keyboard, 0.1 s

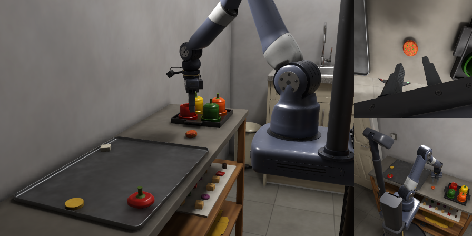R 49 341 1305, 0 100 -1, -4 1 100, 36. Base. Camera 461, -1 28 96, 100 3 0

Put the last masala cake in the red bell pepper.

> a1 r2 w23 e1 x1
